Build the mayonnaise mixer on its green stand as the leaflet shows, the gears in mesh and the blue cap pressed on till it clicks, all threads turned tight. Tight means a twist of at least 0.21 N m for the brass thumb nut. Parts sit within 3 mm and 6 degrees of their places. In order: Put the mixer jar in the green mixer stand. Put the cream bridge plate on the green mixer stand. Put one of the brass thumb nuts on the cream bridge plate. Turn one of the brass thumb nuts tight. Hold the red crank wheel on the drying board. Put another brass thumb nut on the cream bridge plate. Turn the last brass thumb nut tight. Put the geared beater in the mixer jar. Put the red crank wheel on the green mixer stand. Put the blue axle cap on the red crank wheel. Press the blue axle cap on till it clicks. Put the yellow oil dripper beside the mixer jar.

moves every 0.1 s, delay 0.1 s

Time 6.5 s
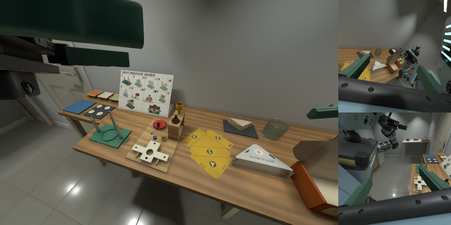C537 R564531274401515506504485599110e627598252 L493504285593514535538467414110e387549282 E497537

hold
R500496499 L500496498
R500487497501500500500e502487496 L500486496501500500500e499487495
R500478496502500500500e500478493 L500477495502500500500e498478488
R500474497502500500500e499473491 L500473495502500500500e498475484
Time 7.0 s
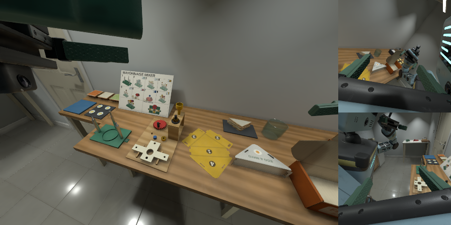C537 R563530277401514506504483598110e627598256 L492503288593513536538469413110e387549285 E497537

R500478499e499476490 L500478499e499480484
R500483502499500500500e498479489 L500483503499500500500e499485483
R500492505498500500500e497486487 L500493507498500500500e499495484
R500501505497500500500e499495490 L500502508497500500500
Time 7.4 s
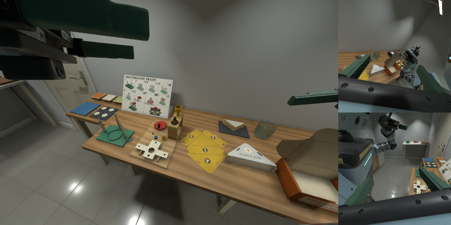C537 R563532287401514506503484599110e626598260 L492505298593513535538468413110e386551287 E497537

hold
R500501501
R500497499
hold
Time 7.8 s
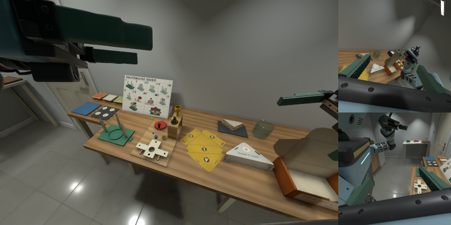C537 R563533288401514505503485599110e626598260 L492506300593514535538467414110e386552287 E497537

R499499500500501499500 L499499501501499499500
R496500500498501498500 L498500507503498495500
R493500500497501497500 L498500514504497491500
R490500500495501495500 L497500519505495487500
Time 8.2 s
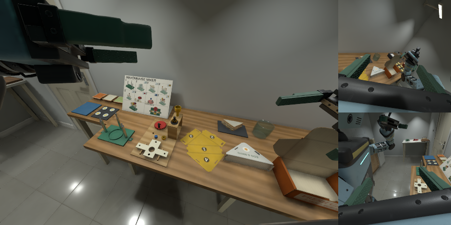C537 R561533289402517506504488599110e628596260 L491507303592506538538467414110e385557286 E497537

R488500499494502494500 L495500522506494485500
R486501499493503494500 L494500523507493484500
R485501500492503494500 L495500524508493484500
R485501500492502493500 L495500524507493484500
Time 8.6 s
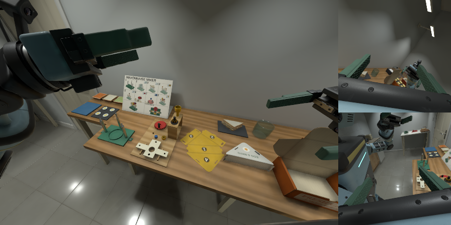C537 R554534289404528507507500600110e633588260 L489507315585478547539467414110e387572284 E497537

R484500500492502493500 L494500524507493483500e525547497
R484500499492502493500 L493500524507494483500e530549496
R485501499492503493500 L491501524507494483500
R485501499492503493500 L489504525507494483500
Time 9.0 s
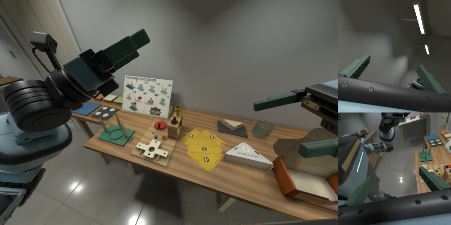C537 R548534289408538506511510599110e638575261 L486508324574456551538466414110e398592282 E497537

R485500499492502493500 L484508525507495484500
R485501500492503493500 L474516525505497486500
R485501500493503493500 L468524522503500490500
R486501500494503494500 L468526512501505498500
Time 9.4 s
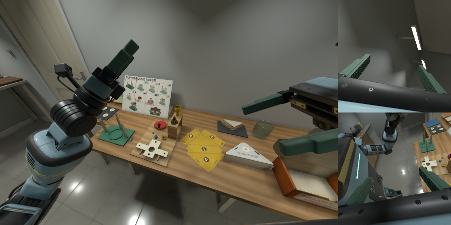C537 R542535288413549505516520597110e639564266 L476515335561438550535465413110e400603273 E497537

R488501501494503494500 L469526504499508504500
R489501501494503494500 L470525499497508507500
R490502502494503495500 L473524495496509510500
R491503503494503494500 L475523493495510512500
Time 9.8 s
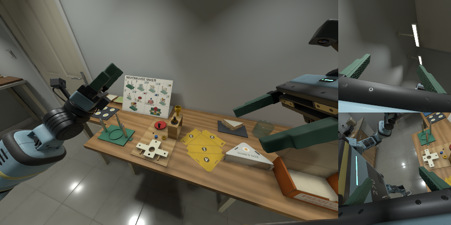C537 R537536289417556503523528593110e635559274 L464526335573446543527465410110e372582260 E497537

R491504504494504493500 L474523491495510513500
R491504505494505493500 L474524489495511514500
R492504506494506493500 L473524489494511514500
R493505507495506492500 L474524488494511514500
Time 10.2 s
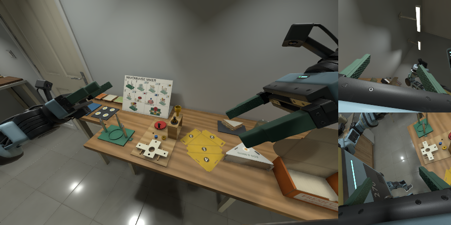C537 R533537291424565503533534588110e630555282 L452536330588466533520463409110e360560248 E497537

R494507509495506492500 L475525488494511514500
R495507510496507492500 L475525488494511515500
R497507511496507493500 L475524488494511515500
R499508511497507493500 L475524488494510515500
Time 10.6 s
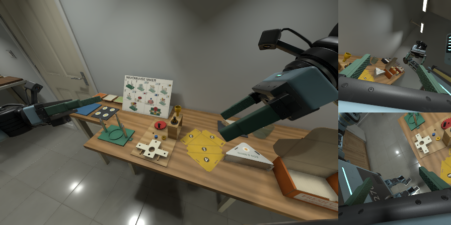C537 R531540296433574505545535582110e625551288 L440547325597489520514459410110e358555242 E497537

R500509512497508492500 L477524489493508516500
R501509513498508492500 L479523490492507516497
R502509514499508492500 L481521491492505516500
R504510515499508492500 L484520493492503517497
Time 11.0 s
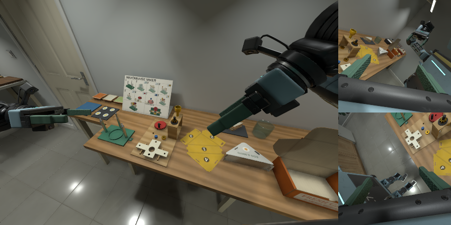C537 R531544301443582510558532575110e622548291 L431557320599514510515452414107e358553240 E497537

R505510516499508492500 L487518494493500517500
R506511517500508492500 L491516495493498517496
R507511517501508493500 L495513497493495517500
R508511517501508493500 L498511499494493516496
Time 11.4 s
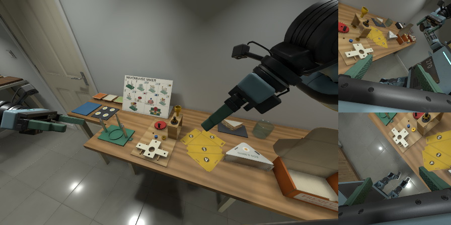C537 R533549309454588515570525567110e620546292 L426564318591540510531448420100e357551238 E497537

R509512518501509493500 L502509500495491515500
R510512518501509493500 L504506502495490515496
R510511518501508493500 L506504503496488514500
R510511518502508492500 L509503503497487513496
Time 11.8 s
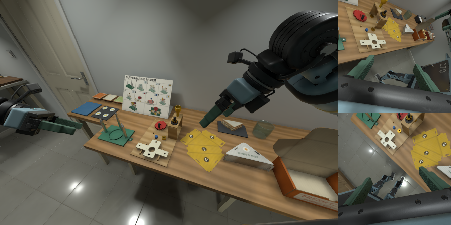C537 R537554316466592521581517557110e619546293 L428568319578560519554452431092e357549237 E497537

R509511518502509492500 L509502503496487513500
R509511518502509493500e498494501 L509501504496487513496
R509511518501508493500e500490499 L509501504497486512500
R510511517501508493500e500490499 L509501504497486512496
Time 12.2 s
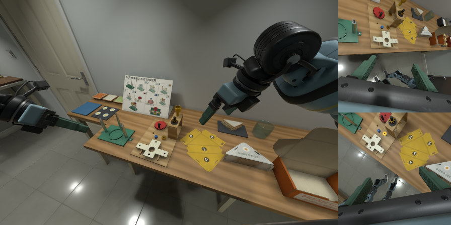C537 R542559324480594527589506546110e619544294 L432568320560574530575462446084e358548241 E497537

R510511517502509493500e499493501 L508501503496487512500
R511511516502509494491e499494500 L509502503496487513496
R513511513501509495500 L509501503496486513500
R515509508502510497479 L509499503497486512496
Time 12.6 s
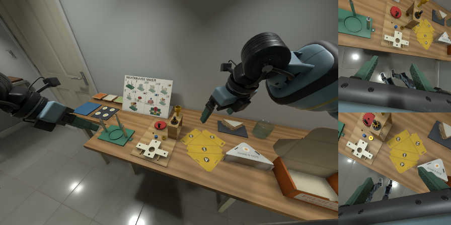C537 R546564331492595530594497534101e618541293 L436568322537586536590475465076e361545252 E497537

R516511501502511499500 L508501502496486512500e513487529
R516508497502510501485 L508501501496487513496
R514505494501508502500 L508500501497487512500
R511504493501506503493 L507500502497489511500
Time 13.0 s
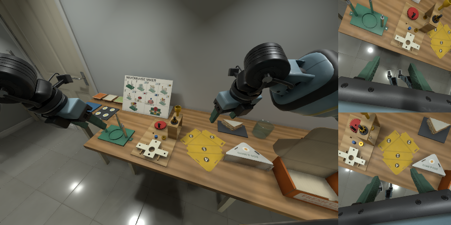C537 R553568331497594533598497519072e623543290 L439569323513592537599492486068e368540265 E497537

R508502494501504503500 L505499501498492508500
R505501496 L503500500499494505500
R501500498500501501500 L501500500
L500500500500499501497
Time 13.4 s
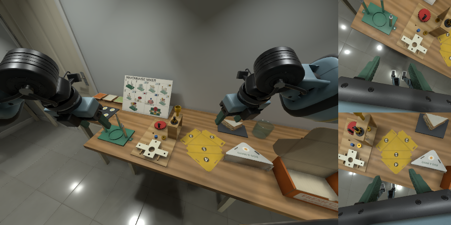C537 R555569329495594534599499515066e626544287 L441569323502594535600500495068e372537271 E497537

R500500500 L500500500500500500497
hold
hold
L500500500500500500497
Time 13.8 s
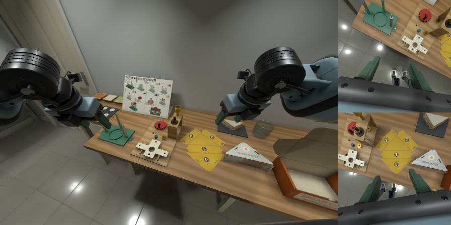C537 R556569329495594534599500515066e626544287 L441569323502594535600500495066e372537271 E497537

L500500500500500500497
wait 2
E497504
E488516
E479528
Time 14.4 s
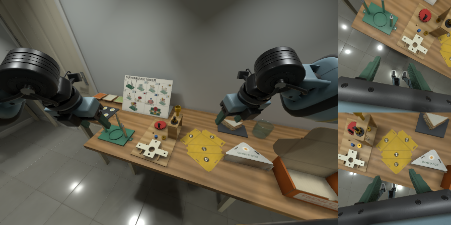C538 R555568329495594534599500516066e626544288 L440568323502594535600500496065e372537271 E497538

E478529
hold
hold
hold
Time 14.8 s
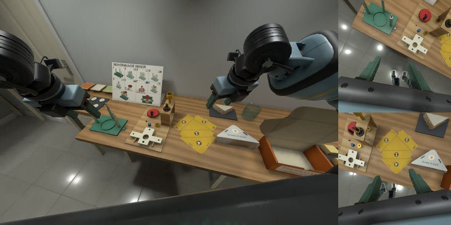C544 R547566334492594534597500523066e621542298 L433566319499594535600500504065e369535261 E492544

hold
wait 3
B502501500
B508506501
B517512501
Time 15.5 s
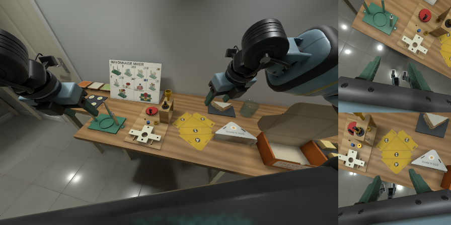C544 R546566335492594534597500524066e619542300 L432566318498593536600500504065e368535262 E492544

B526518502
L496502504 B533524503
B539528503
B544531503
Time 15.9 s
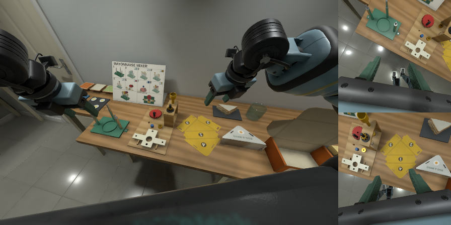C544 R546566335492594534597500524066e618542301 L432566318498593535600500504065e367535263 E492544

B547533504
B549535504
B549535504
B547533504
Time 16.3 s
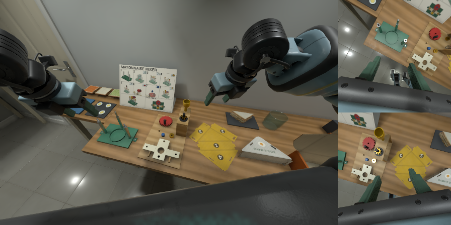C544 R546566335492594534597500524066e618542301 L432566318499594535600500504065e367535263 E492544

B544531503
B539527503
B534524503
B526519502
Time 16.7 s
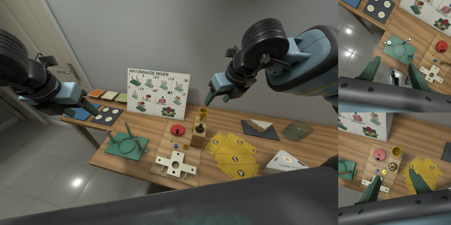C544 R546566334492594534597499524066e619542300 L432566318499594535600500504065e368535262 E492544

B517512501
B508506501
hold
hold
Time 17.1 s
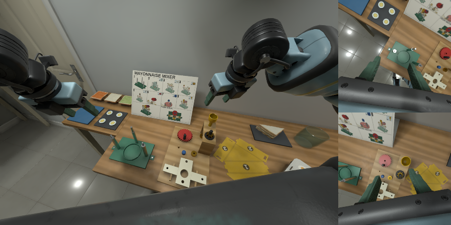C544 R546566334492594533597499524066e621542298 L432566318499594535600500504065e369535260 E492544

hold
hold
hold
hold
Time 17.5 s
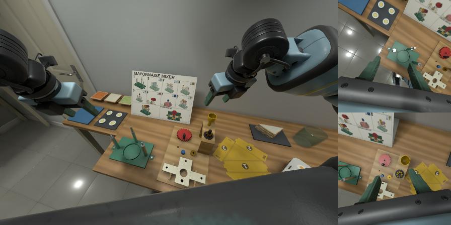C544 R546566335492594534597500524066e620542299 L432566318499594535600500504065e369535261 E492544

hold
R512503500500503500503
R525506501500507500505
R538510502500510500500
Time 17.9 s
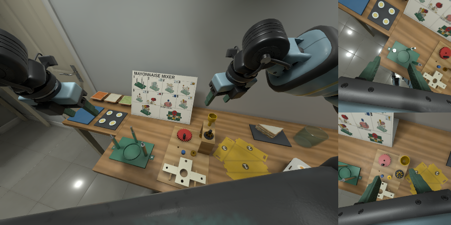C544 R550567335493594534598499521071e624543296 L432566318499594535600500504065e369535261 E492544

R547512502501513500504
R552513501501514500500
R552513501500514500503
R552513502500514499500
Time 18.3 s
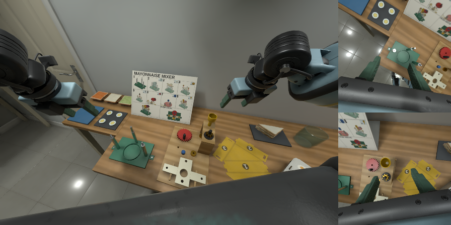C544 R570572335500594535600500502077e636546280 L432566318499593535600500504065e369535261 E492544

R552513502500514499503
R552513502501514500500
R553513501501515500504
R552513501500515499500
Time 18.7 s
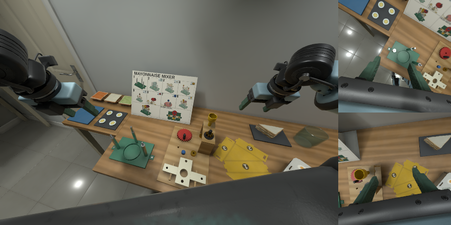C544 R593578336508593535598500480084e644546264 L432566318499594535600500504065e369535261 E492544

R552513501500514499503
R551513502501514499500
R551513501501514500503
R552513501500514500500
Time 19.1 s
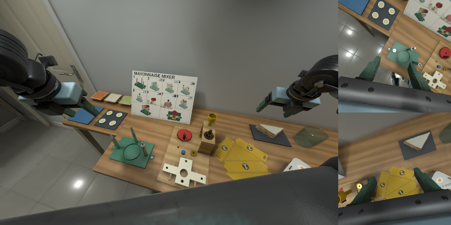C544 R616584337516593533591499459090e647545253 L432566318499594535600500504065e369535261 E492544

R553513501500514499504
R552513501501515499500
R552513501501515499503
R551513501500514500500
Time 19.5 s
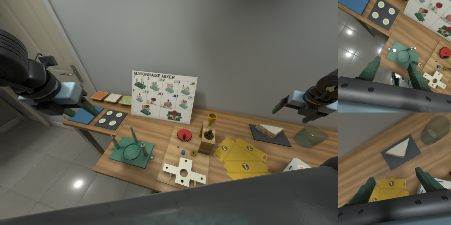C544 R639589337523593529580499440097e648544247 L432566318499594535600500504065e369535261 E492544

R551513501500514500503e501503499
R552513501501514499500e501505501
R551513501501514499504
R551513501501514499500
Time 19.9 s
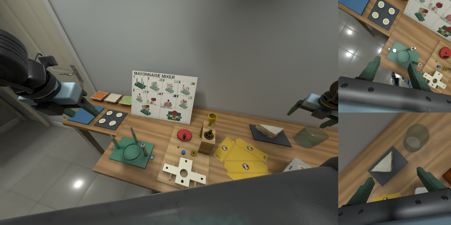C544 R662595338528593524565500424104e648545248 L432566318499594535600500504065e369534260 E492544

R551513501500514499503
R551512501500514499500
R549513502501514499500
R543519501501512499500
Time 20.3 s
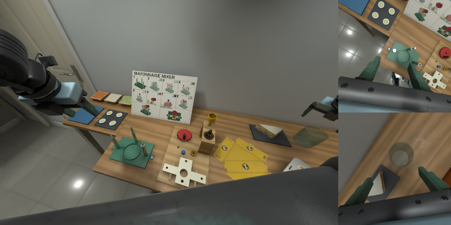C544 R685601338533593518547500412108e647547255 L432566318499594535600500504065e369535261 E492544

R535524501501510499500
R520525501500506500500
R506521501500502500500
R500513501
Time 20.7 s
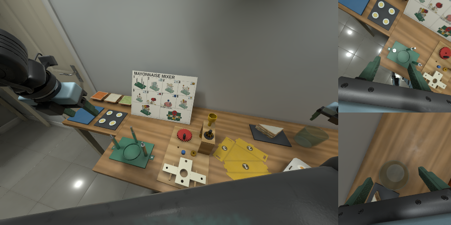C544 R697611338535593514536500407108e644551262 L432566318499594535600500504065e369535261 E492544

R499504500
hold
hold
R501509504501500500500
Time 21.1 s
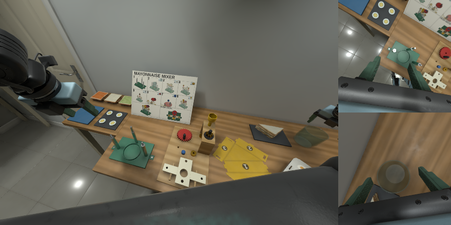C544 R697613338536592514536500407108e645551262 L432566318499593535600500504065e369535261 E492544

R503519507502500501500
R502523507
R501522503
R500520501
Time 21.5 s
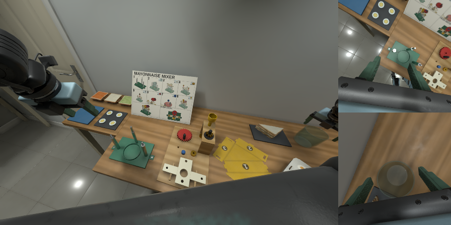C544 R698621340535592516536502407108e643554266 L432566318499594535600500504065e369535261 E492544

R500517500
R500510500
hold
R500500500
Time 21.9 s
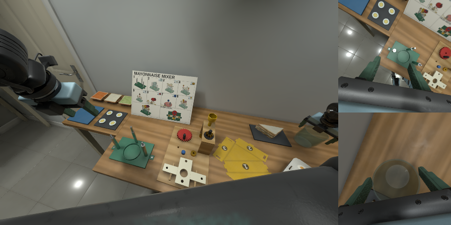C544 R698627340535592516536502407108e642556267 L432566318499594535600500504065e369535261 E492544

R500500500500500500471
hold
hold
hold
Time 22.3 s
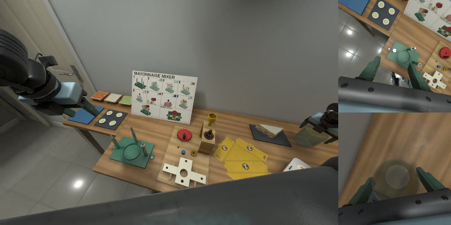C544 R698627340535592515536502407091e642556268 L432566318499594535600500504065e369535261 E492544

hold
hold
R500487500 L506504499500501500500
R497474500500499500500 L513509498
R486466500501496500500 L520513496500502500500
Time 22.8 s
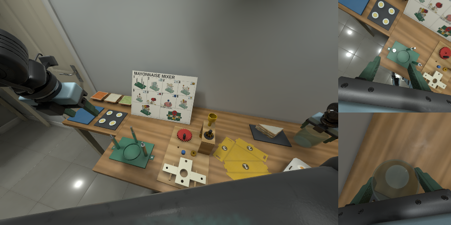C544 R698623340535592516536502407091e643554265 L434567318499594535600500503065e370535262 E492544

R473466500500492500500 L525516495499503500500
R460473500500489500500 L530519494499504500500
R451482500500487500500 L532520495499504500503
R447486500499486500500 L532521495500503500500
